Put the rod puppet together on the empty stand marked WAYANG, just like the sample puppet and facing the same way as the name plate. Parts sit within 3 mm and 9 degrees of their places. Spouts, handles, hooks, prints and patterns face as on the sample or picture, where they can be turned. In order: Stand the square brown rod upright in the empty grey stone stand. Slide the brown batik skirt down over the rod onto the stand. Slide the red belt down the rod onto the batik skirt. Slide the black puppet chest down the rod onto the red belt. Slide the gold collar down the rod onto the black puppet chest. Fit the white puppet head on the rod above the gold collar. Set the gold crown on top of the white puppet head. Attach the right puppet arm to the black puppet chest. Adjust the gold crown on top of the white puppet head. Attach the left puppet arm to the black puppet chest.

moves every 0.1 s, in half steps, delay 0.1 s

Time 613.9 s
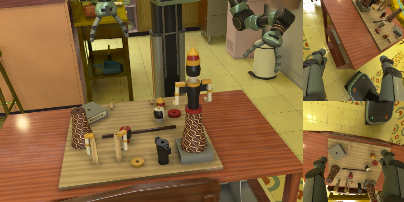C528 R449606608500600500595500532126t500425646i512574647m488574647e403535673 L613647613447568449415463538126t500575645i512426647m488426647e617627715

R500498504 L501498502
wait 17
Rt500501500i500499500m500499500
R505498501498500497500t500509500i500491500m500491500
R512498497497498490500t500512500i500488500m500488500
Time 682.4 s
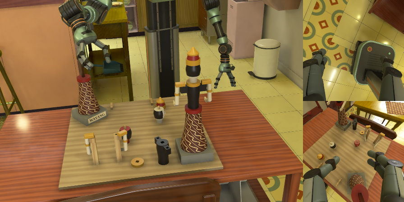C528 R444617560542575449426495433068t500457645i512542647m488542647e429594666 L605747765496595469413481454126t500575645i512426647m488426647e587621815

R535530507497508495500
R515512505
hold
R501498502
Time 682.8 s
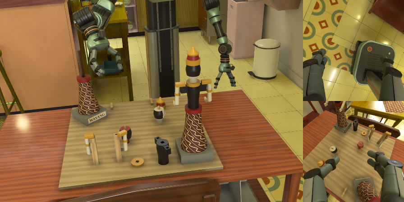C528 R452624560540573445422497438068t500457645i512542647m488542647e431601669 L605747765496595469413481454126t500575645i512426647m488426647e587621815

hold
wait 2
R498498504
hold
hold
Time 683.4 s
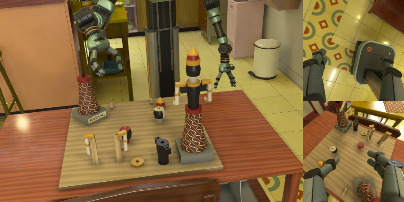C528 R452624560540573445422497438068t500457645i512542647m488542647e431601669 L605747765496595469413481454126t500575645i512426647m488426647e587622815

hold
B503500500
B511500500
B524500500
B537500500
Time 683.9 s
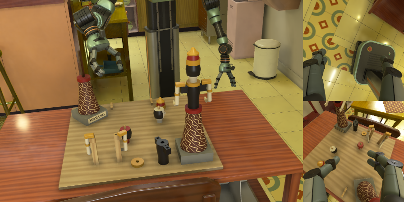C528 R452623560541573445422497438068t500457645i512542647m488542647e431601668 L605747764496595468413481454126t500575645i512426647m488426647e587622813

B548500500
B557500500
B564500500
B568500500
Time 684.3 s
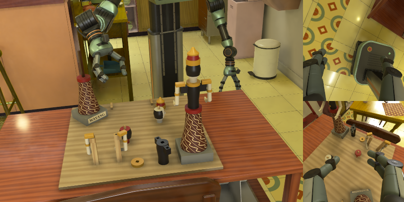C528 R457624545541573445422497438068t500457645i512542647m488542647e437601651 L610747750496595468413481454126t500575645i512426647m488426647e593622796

R500498500 B568501500
B567501500
B564500500
B555500500
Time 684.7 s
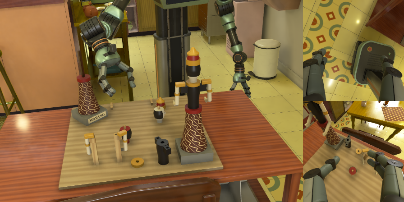C528 R467624515541573445422497438068t500457645i512542647m488542647e446600624 L620747720496595469413482454126t500575645i512426647m488426647e602622770

B548500500
B536500500
B525500500
B512500500
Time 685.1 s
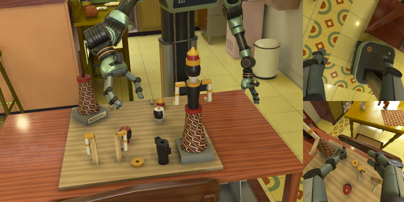C528 R474624495540573445422497438068t500457645i512542647m488542647e452601605 L627747700496595469413482454126t500575645i512426647m488426647e608621751

hold
hold
hold
hold
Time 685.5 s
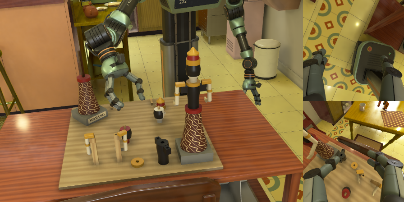C528 R474624493540573445422497438068t500457645i512542647m488542647e453601603 L627747698496595469413481454126t500575645i512426647m488426647e609621748

hold
hold
hold
hold
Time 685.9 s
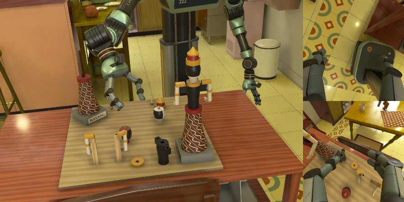C528 R474624493540573445422497438068t500457645i512542647m488542647e453600602 L627747698496595469413481454126t500575645i512426647m488426647e609622748

hold
hold
R512510504499504498500
R524526509498506497500
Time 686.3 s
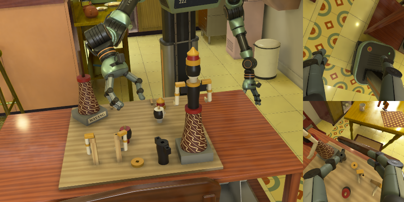C528 R474624493540573445422497438068t500457645i512542647m488542647e453600602 L627747698496595469413481454126t500575645i512426647m488426647e609621748

R540552520494512494500
R549572527493516492500
R555588530492518491500
R556590527490518492500
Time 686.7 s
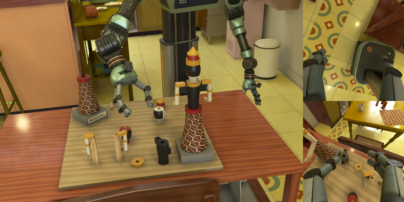C528 R481634496538570440417498444068t500457645i512542647m488542647e454609609 L627747698496595469413481454126t500575645i512426647m488426647e609622748

R551588518491516494500
R545576508494512494500
R531552500498508497500
R518526499499504498500
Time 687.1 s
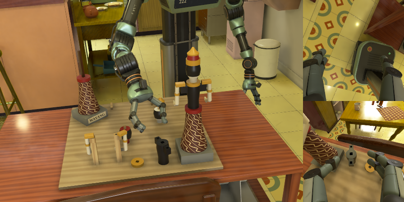C528 R492652499535565432411500454068t500457645i512542647m488542647e460620617 L627747698496595469413481454126t500575645i512426647m488426647e609622748

R506506499
hold
hold
hold
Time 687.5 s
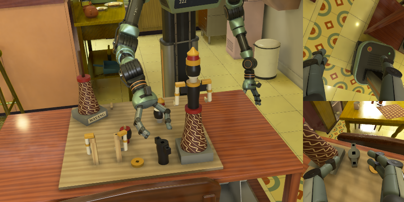C528 R494656498534564431410500456068t500457645i512542647m488542647e463621617 L627747698496595469413481454126t500575645i512426647m488426647e609622748

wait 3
R502512496t500505500i500495500m500495500
R505526490
R511546484m500495500
R514558480t500503500
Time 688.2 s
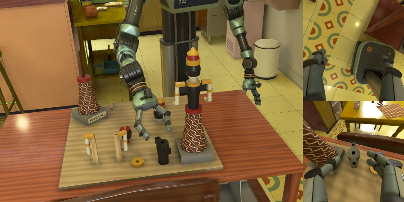C528 R494658497534564431410500456062t500460645i512539647m488539647e465621616 L627747698496595469413481454126t500575645i512426647m488426647e609622748

R511556479t500510499i500492499m500492499
R508544483t500501500i500499500m500499500
R507532489
R505524492
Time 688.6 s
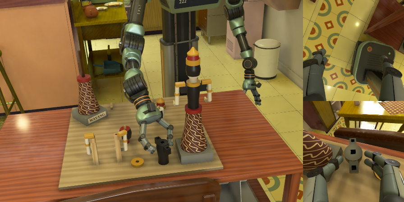C528 R497669493534564432410500455050t500467645i512533646m488534647e472619611 L627747698496595469413481454126t500575645i512426647m488426647e609622748

R502512496i500502500
R502504499
Rt500499500
hold
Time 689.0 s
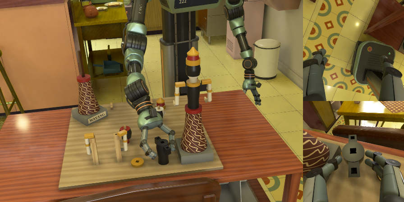C528 R497673492534564431410500455056t500463645i512536647m488536647e474618609 L627747698496595469413481454126t500575645i512426647m488426647e609621748

hold
R499496503
Rt500505500i500495500m500495500
hold
Rt500505500i500495500m500495500
Rt500505500i500495500m500494500
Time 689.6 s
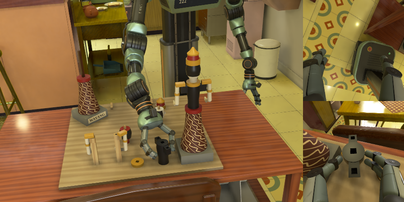C528 R497673492534564431410500456051t500466645i512534647m488533647e474618609 L627747698496595469413481454126t500575645i512426647m488426647e609622748

Rt500505500i500495500m500494500
Rt500505500i500495500m500494500
Rt500505500i500495500m500494500
Rt500505500i500495500m500494500
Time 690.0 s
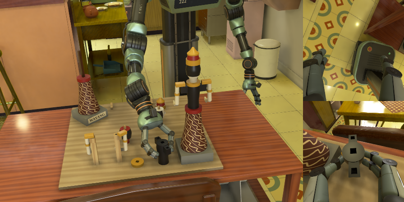C528 R497673492534564431410500456039t500471645i512528647m488527647e474618609 L627747698496595469413481454126t500575645i512426647m488426647e609622748

Rt500502500i500495500m500494500
Rt500504499i500497499m500496499
Rt500513496i500491497m500491497
Rt500521492i500486495m500485494
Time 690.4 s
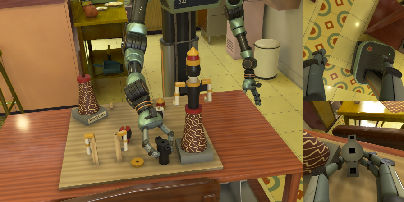C528 R497673492534564431410500456035t500473646i512525647m488524647e474618609 L627747698496595469413481454126t500575645i512426647m488426647e609622748

Rt500523491i500484495m500483494
Ri500484495m500483494
hold
hold
R501482502
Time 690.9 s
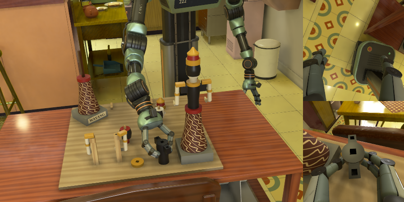C528 R497673492534564431410500456032t500475645i512524646m488523647e474618609 L627747698496595469413481454126t500575645i512426647m488426647e609622748

R498466501
R494448501500506500500
R487434501501512502500
R477414500501516502500
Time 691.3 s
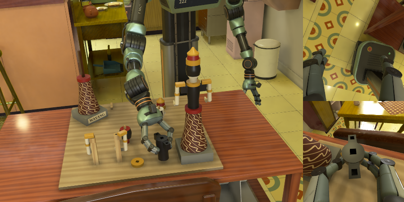C528 R497667491533564431410500457032t500475645i512524646m488523647e473619610 L627747698496595469413481454126t500575645i512426647m488426647e609621748

R469404500503518501500
R467400499503520501500
R468394498503522501500
R476396498503522501500
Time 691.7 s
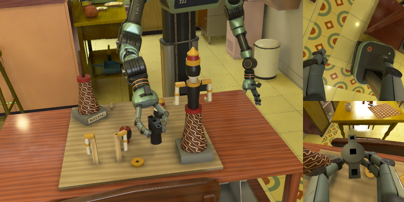C528 R491649491524566428405500468032t500475645i512524646m488523647e467618611 L627747698496595469413481454126t500575645i512426647m488426647e609621748

R483394499503522501500
R493392500502522499500
R504396500502522499500
R517406501500522500500
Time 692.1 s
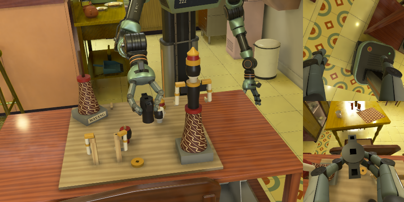C528 R487631491513567427402500482032t500475645i512524646m488523647e466614607 L627747698496595469413481454126t500575645i512426647m488426647e609622748

R527416502500518500500
R528442504500514500500
R523460503500508500500
R509484504
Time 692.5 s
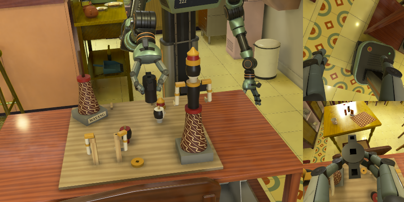C528 R491612490503567426400501497032t500475645i512524646m488523647e474610602 L627747698496595469413481454126t500575645i512426647m488426647e609622748

hold
hold
R499498503
hold
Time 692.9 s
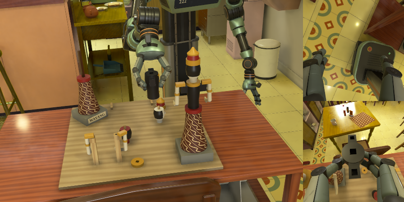C528 R493610491502568426400500498032t500475645i512524646m488523647e476610601 L627747698496595469413481454126t500575645i512426647m488426647e609621748

hold
R501498502
R503498501
R501498502
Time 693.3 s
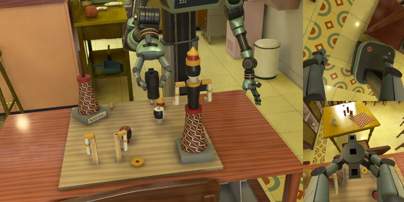C528 R493610491502568426400500498032t500475645i512524646m488523647e476610601 L627747698496595469413481454126t500575645i512426647m488426647e609621748

hold
R499498503
hold
B500500497
B499501488
